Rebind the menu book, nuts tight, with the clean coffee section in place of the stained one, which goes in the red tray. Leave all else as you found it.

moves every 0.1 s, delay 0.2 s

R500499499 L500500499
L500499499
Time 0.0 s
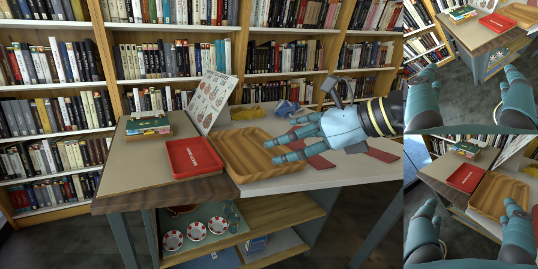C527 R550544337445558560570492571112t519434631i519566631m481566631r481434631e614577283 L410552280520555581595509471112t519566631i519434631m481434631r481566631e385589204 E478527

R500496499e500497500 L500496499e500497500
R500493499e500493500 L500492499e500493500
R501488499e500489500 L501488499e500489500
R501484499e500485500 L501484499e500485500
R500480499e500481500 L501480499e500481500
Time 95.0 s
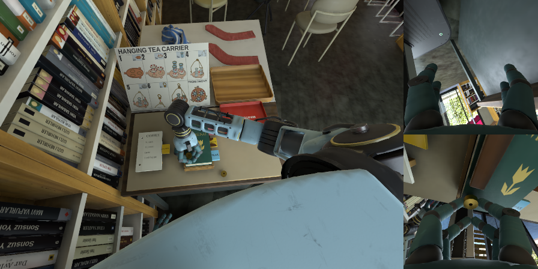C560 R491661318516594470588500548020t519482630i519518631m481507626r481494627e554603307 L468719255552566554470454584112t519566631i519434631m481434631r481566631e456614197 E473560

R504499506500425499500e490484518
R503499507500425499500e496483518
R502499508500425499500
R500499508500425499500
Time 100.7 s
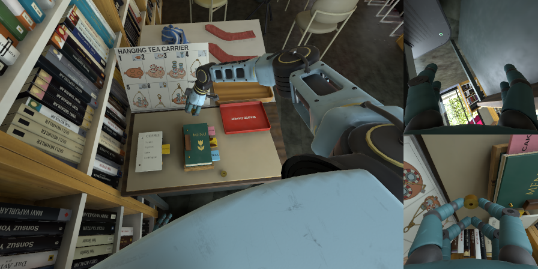C560 R489661377466594500500500400019t519483631i519519631m481506627r481494627e556568331 L468719254552566554471454584112t519566631i519434631m481434631r481566631e456614196 E473560

R500534499
R500523498
R500513498
hold
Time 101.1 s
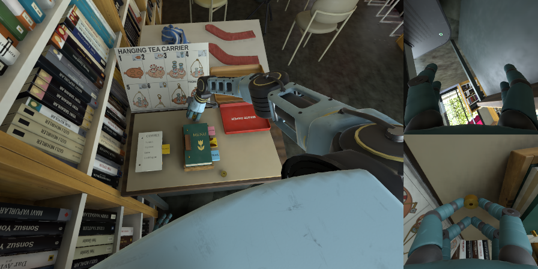C560 R489675379465594500499500400019t519483631i519519631m481506627r481494627e545580326 L468719254552566554471454584112t519566631i519434631m481434631r481566631e457614196 E473560

hold
hold
hold
Rt500506498i500490497m500496499r500504499
Rt500499500i500499500m500499500r500499500
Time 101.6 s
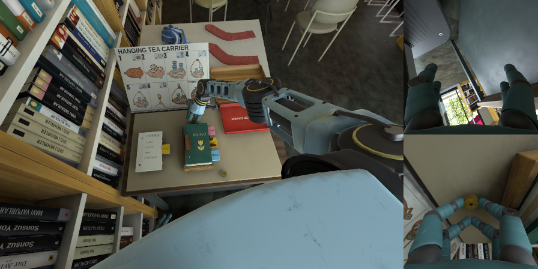C560 R489678379466594501499500400019t519483631i519519631m481506627r481494627e541583324 L468719254552566554470454584112t519566631i519434631m481434631r481566631e457614196 E473560

Rt500498500i500502500m500502500r500498500
Rt500496500i500504500m500504500r500496500
Rt500492500i500509500m500512502r500488502
Rt500492500m500514503r500485503
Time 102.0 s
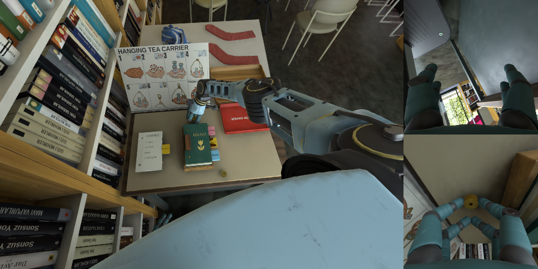C560 R489678379466594501499501400024t519481631i519520631m481508627r481492628e541583324 L468719254552566554470454584112t519566631i519434631m481434631r481566631e457614196 E473560

Rt500496500i500503500m500514503r500486503
Rr500490502
Rm500506501
hold
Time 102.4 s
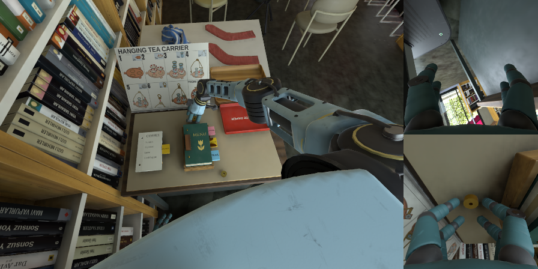C560 R489678379466594501499501400038t519473631i519527631m481521630r481479630e541583324 L468719254552566554470454584112t519566631i519434631m481434631r481566631e457614196 E473560

R500494499r500498500
R500487499
R500473499m500501500e525477515
R501459498e533466519
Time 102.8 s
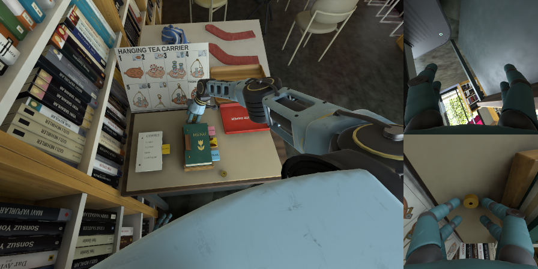C560 R489677379466594501499501400036t519474631i519526631m481525631r481475631e541583324 L468719254552566554470454584112t519566631i519434631m481434631r481566631e457614196 E473560

R501449496500503501500
R501448491500507501500
R500456484500515501500
R499469477500524502500
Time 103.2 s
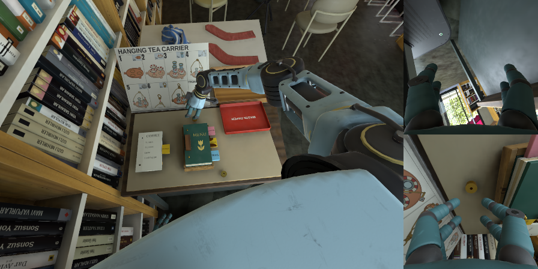C560 R489664378466594502497501400036t519474631i519526631m481526631r481474631e551573329 L468719254552566554470454584112t519566631i519434631m481434631r481566631e456614196 E473560

R498482470501533503500e521468505
R497492463501540504500e514473503
R497497458501544505500e508483502
R497499456501547505500
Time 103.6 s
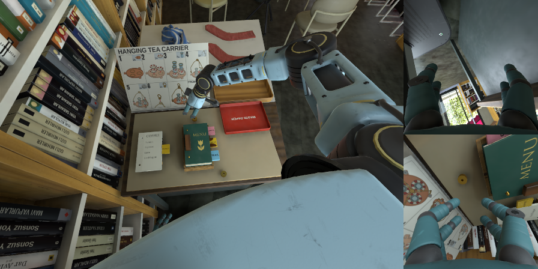C560 R489654372466593514470503405036t519474631i519526631m481526631r481474631e562561333 L468719254552566554470454584112t519566631i519434631m481434631r481566631e456614196 E473560

R496499457502548505500
R496498458504548505500
R496498459505547504500
R497498461505545504500
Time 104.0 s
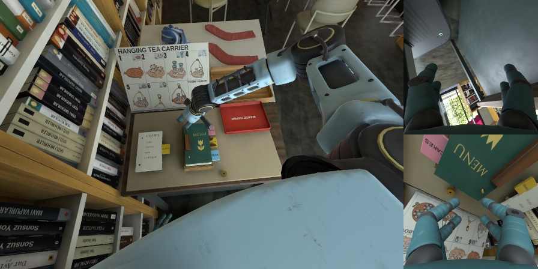C560 R488654358474591531426502433036t519474631i519526631m481526631r481474631e564558333 L468719254552566554470454584112t519566631i519434631m481434631r481566631e456614196 E473560

R497498465504539503500
R498500472503531502500e479516497
R499505479502521501500
R500514486501512501500
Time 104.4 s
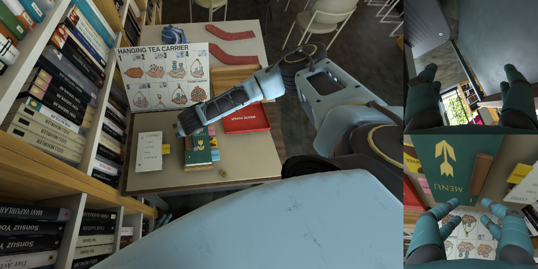C560 R487653346489589545403500476036t519474631i519526631m481526631r481474631e560566332 L468719255552566554470454584112t519566631i519434631m481434631r481566631e457614196 E473560

R500521490
R500521494500502500500
R500516497
hold
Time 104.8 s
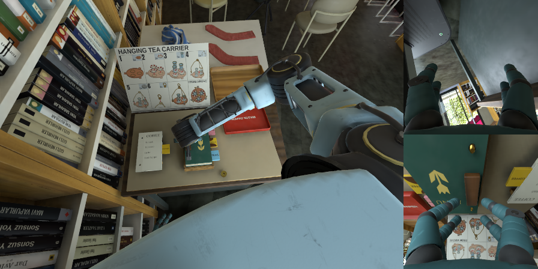C560 R487659342495588547400500490036t519474631i519526631m481526631r481474631e555572330 L468719255552566554470454584112t519566631i519434631m481434631r481566631e456614197 E473560

hold
hold
hold
Rt500511500i500488500m500489500r500511500
hold
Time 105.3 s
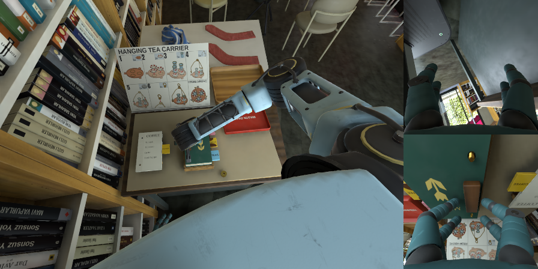C560 R487662341496588547400500491036t519474631i519526631m481526631r481474631e553574330 L468719255552566554470454584112t519566631i519434631m481434631r481566631e456614197 E473560

Rt500512500i500487500m500489500r500512500
Rt500502499i500494498m500496499r500504499
Rt500508495i500481491m500486493r500514493
Rt500517491i500470483m500476486r500524486
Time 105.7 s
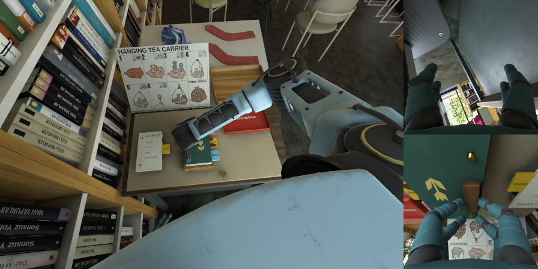C560 R487661341496588547400500490020t519483631i519519632m481516631r481485631e553574330 L468719255552566554470454584112t519566631i519434631m481434631r481566631e456614197 E473560

R501500500
Rt500511496i500481492m500494497r500506497
Rt500506498i500488495m500501501r500500501
hold
Ri500487495
Rm500499499r500501499
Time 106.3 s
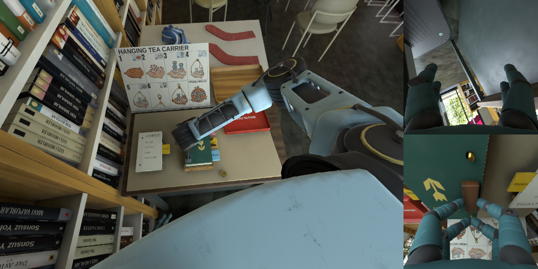C560 R487662341496588547400500491018t519483630i519517631m481507626r481493627e554574330 L468719255552566554470454584112t519566631i519434631m481434631r481566631e456614197 E473560

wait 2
R501498499
R501497499
R501496500
R501496500
R500495500
R500495499
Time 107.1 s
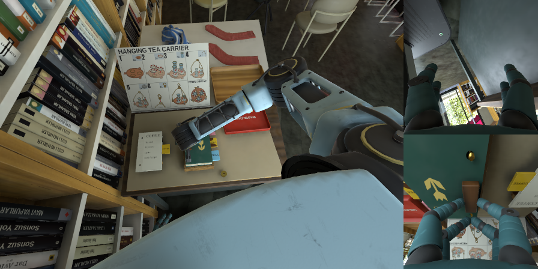C560 R487661341496588547400500490018t519483630i519517631m481507626r481493626e554574330 L468719255552566554470454584112t519566631i519434631m481434631r481566631e456614197 E473560

R500494498t500509497i500483493m500495498r500505498
R500494498t500507498i500487495m500499500r500501500
R501493498
R501492499
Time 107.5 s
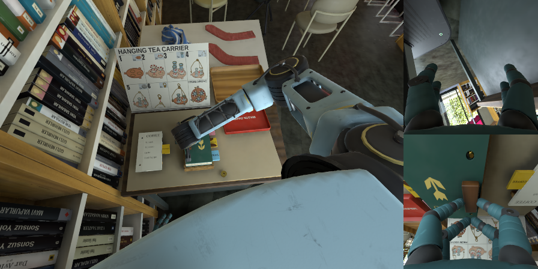C560 R487660341496588547400500490018t519483630i519517630m481507626r481494626e554573330 L468719255552566554470454584112t519566631i519434631m481434631r481566631e456614197 E473560

R501490499r500501499
R500488499t500511497i500485495m500496499r500504499
R500487499
R500487499t500513495i500482493m500493497r500507497
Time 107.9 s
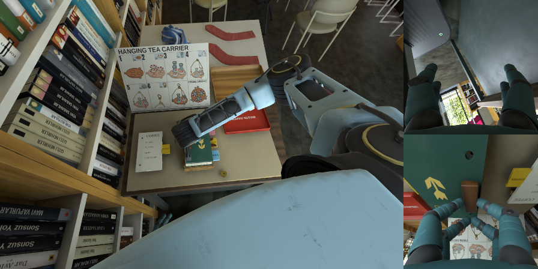C560 R487657341495588547400500490018t519482630i519517630m481507627r481493627e555572330 L468719255552566554470454584112t519566631i519434631m481434631r481566631e456614197 E473560

R500490499t500515494i500477491m500490495r500510495
Rt500517493i500474488m500487493r500513493
Rt499518492i500471486m500484491r500516491
Rt499520490i500468483m500482489r500518489
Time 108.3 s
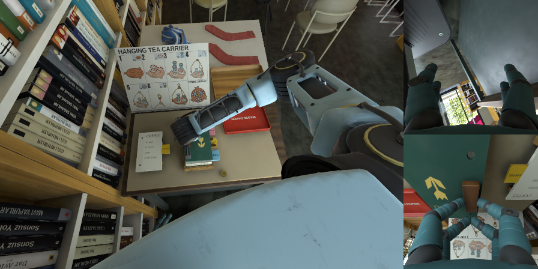C560 R487653341495588547400500490017t519484630i519517631m481506627r481494627e556570331 L468719255552566554470454584112t519566631i519434631m481434631r481566631e456614197 E473560

Rt499521490i500467482m500481488r500519488
Rt500521490
R502499499
R508500497
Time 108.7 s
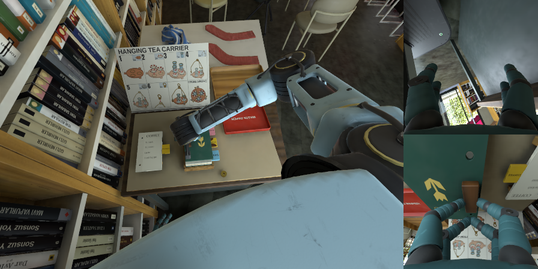C560 R487653341495588547400500490017t518484630i519517631m481505626r481495627e556570331 L468719255552566554470454584112t519566631i519434631m481434631r481566631e456614197 E473560

R516500494e512496501
R531501490e524496499
R544501486e536493497
R558502482e548492493
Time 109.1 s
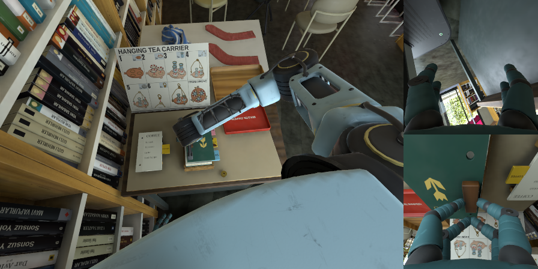C560 R490653340495588547400500490017t519484630i519517631m481505626r481495627e558570331 L468719255552566554470454584112t519566631i519434631m481434631r481566631e457614197 E473560

R567503479
R572504478
R572505477
R567510478e559494469
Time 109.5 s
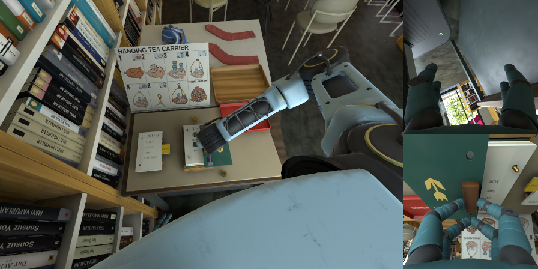C560 R512654334495588547400500490017t519484630i519517631m481505626r481495627e577566327 L468719254552566554470454584112t519566631i519434631m481434631r481566631e456614196 E473560

R560517480
R545530485e530507476
R531541489499500499500e511515486
R516545494
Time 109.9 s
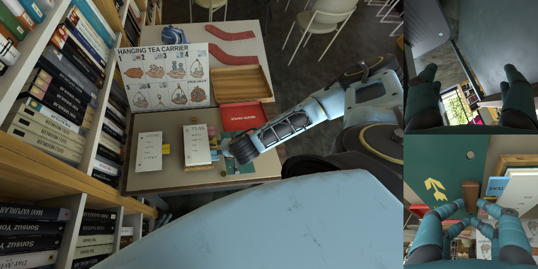C560 R531658328495588547400500490017t519484630i519517631m481505626r481495627e591565320 L467719255552566554471454584112t519566631i519434631m481434631r481566631e456614197 E473560

R507540497
R501530498
R500519498
R500510499
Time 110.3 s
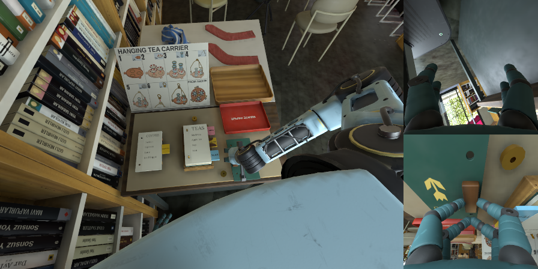C560 R537672327496588547400500490017t519484630i519517631m481505626r481495627e593570317 L468719255552566554471454584112t519566631i519434631m481434631r481566631e456614196 E473560

hold
hold
hold
hold
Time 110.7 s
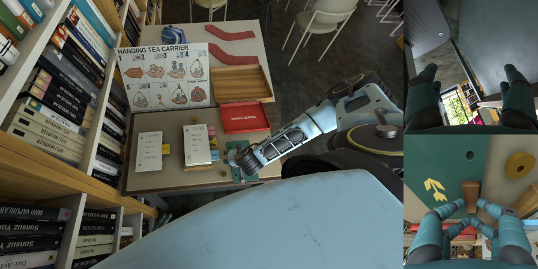C560 R537676327496588547400500490016t518484630i519517631m481505626r481495627e590573317 L468719255552566554471454584112t519566631i519434631m481434631r481566631e456614197 E473560

Rt500511496i500482493m500490495r500510495
Rt501500500i500501500m500499500r500499500
Rt500498500i500502500m500502500r500498500
Rt500496500i500504500m500504500r500496500
Rt500489501i500509500m500514502r500486502
Rt500478500i500518499m500524503r500476503
Rt500476500i500514499m500523503r500477503
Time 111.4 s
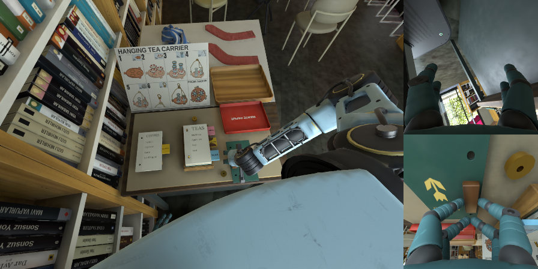C560 R537676327496589546400500490023t519481630i519521631m481508627r481491627e590573317 L468719255552566554471454584112t519566631i519434631m481434631r481566631e456614197 E473560

Rt500479499i500509499m500517502r500483502
Rt500487499i500503500m500510501
Rt500502501m500505501r500495501
Rt500509502
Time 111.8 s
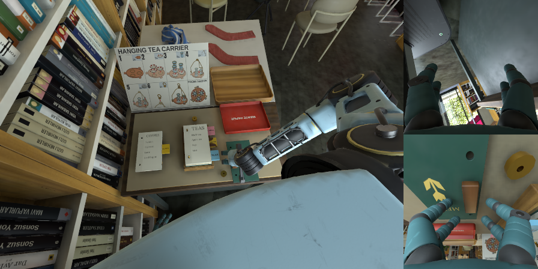C560 R537676327496589546400500490060t519458630i519535631m481530630r481470630e590573317 L468719255552566554471454584112t519566631i519434631m481434631r481566631e456614196 E473560

Rt500510501
R499496499t500508500m500501500
R499490499t500506500
R499478500500501501500t500503500
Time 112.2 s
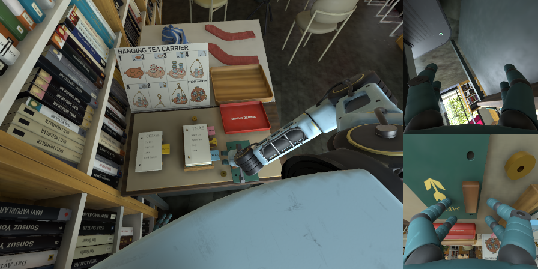C560 R537676327496588546400500490059t518460631i519536631m481535631r481465631e590573317 L468719255552566554471454584112t519566631i519434631m481434631r481566631e456614197 E473560

R499466500500502501500t500500501
R497461500499507501500t500499500
R495463499497513501500
R491472500494522502500
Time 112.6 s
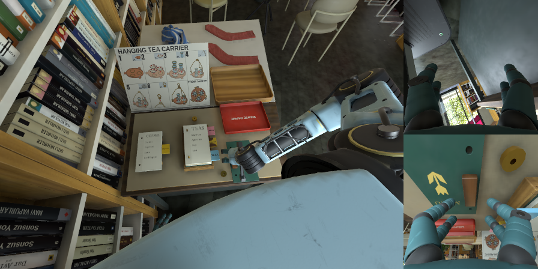C560 R537670327496589546400500491054t518466631i519536631m481535631r481465631e593570316 L468719255552566554470454584112t519566631i519434631m481434631r481566631e456614196 E473560

R488483501490531503500e487498511
R484492501488539503500
R483497501486546504500
R481500500486549506500
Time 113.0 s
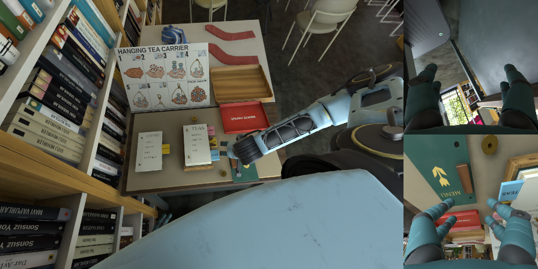C560 R534660327503591541401497512055t518465631i519536631m481535631r481465631e594567317 L467719255552566554471454584112t519566631i519434631m481434631r481566631e456614197 E473560

R481501499486550508500
R481501497488550511500
R481501496490550513500
R482501495492548513500e500502499
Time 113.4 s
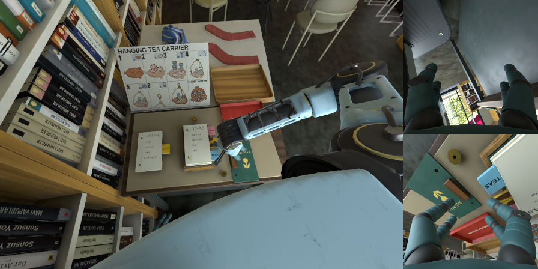C560 R529660327514597521422498562055t518465631i519536631m481535631r481465631e588569321 L468719255552566554471454584112t519566631i519434631m481434631r481566631e456614196 E473560

R484502496494543512500
R487501496495535510500
R491501497496525508500
R494500498498516505500
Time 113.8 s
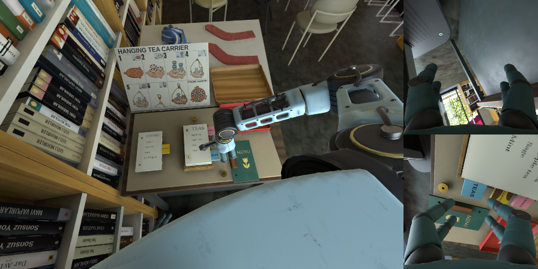C560 R523661325507600505466498594055t518465631i519536631m481535631r481465631e587571321 L468719255552566554471454584112t519566631i519434631m481434631r481566631e456614196 E473560

hold
R499499499500503501500
hold
hold
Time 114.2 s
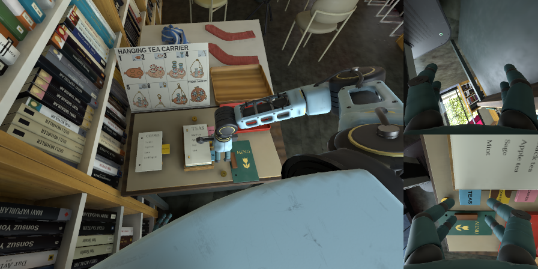C560 R520661325500600500490500599055t518465631i519536631m481535631r481465631e588571320 L468719255552566554470454584112t519566631i519434631m481434631r481566631e456614196 E473560

R500500498
hold
hold
hold
hold
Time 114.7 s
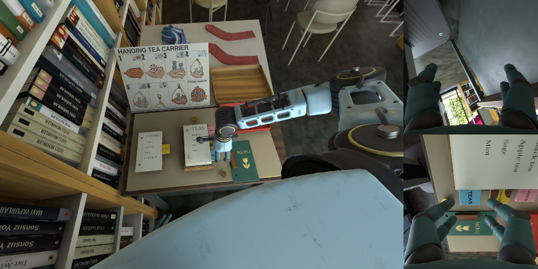C560 R520661325500600500490500600055t518465631i519536631m481535631r481465631e588571320 L468719255552566554470454584112t519566631i519434631m481434631r481566631e456614196 E473560

R500503499
R499508498
R499513498500499500500
R498515498
R499514498
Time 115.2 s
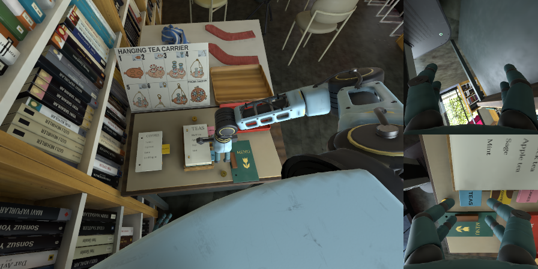C560 R520663324500600500490500600055t518465631i519536631m481535631r481465631e588572320 L468719255552566554471454584112t519566631i519434631m481434631r481566631e456614196 E473560

R499511498
R500507498
hold
hold
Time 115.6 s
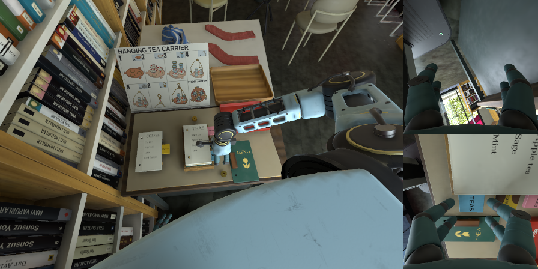C560 R520667324500600500489500599055t518465631i519536631m481535631r481465631e586574320 L468719255552566554470454584112t519566631i519434631m481434631r481566631e456614196 E473560

hold
Rt500506500i500494500m500494500r500506500
Rt500512500i500488500m500488500r500512500
Rt500512500i500488500m500488500r500512500
Rt500512500i500488500m500488500r500513500
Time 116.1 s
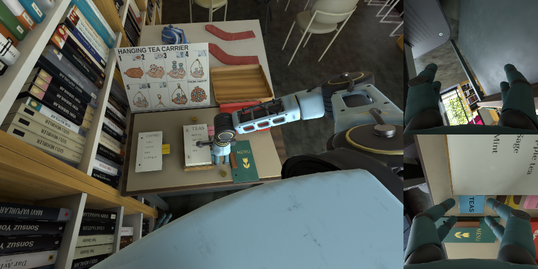C560 R520668324500600500489500599050t518467631i519533631m481533631r481467631e586575320 L468719255552566554470454584112t519566631i519434631m481434631r481566631e456614196 E473560

Rt500504499i500493499m500496499r500505499
Rt500511496i500480494m500486495r500515494
Rt500519492i500468487m500477489r500523488
Rt500521492i500465486m500475489r500525488
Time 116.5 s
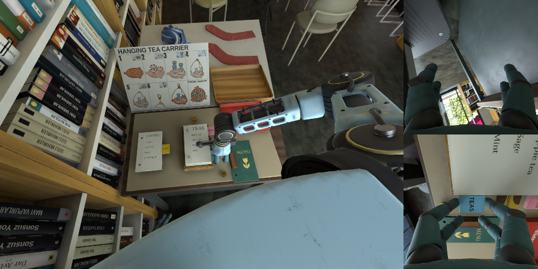C560 R520668324500600500489500599040t518473632i519530632m481522631r481479631e586575320 L468719255552566554470454584112t519566631i519434631m481434631r481566631e456614196 E473560

Rt500524492i500464485m500481491r500519491
Rm500489495r500511495
hold
Rr500510495
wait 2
R500500499501499503500
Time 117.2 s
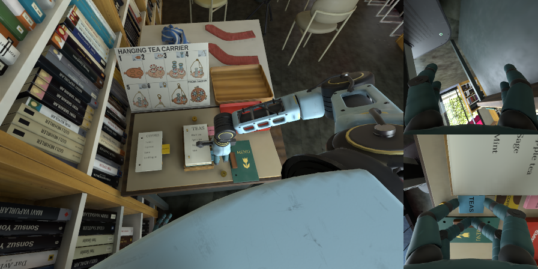C560 R520668324500600500489500599038t518474630i519528631m481506625r481495625e586575320 L468719255552566554470454584112t519566631i519434631m481434631r481566631e456614196 E473560

R501501499503499507500
R502502499504499513500
R502503499505499517500
R502503499506499519500
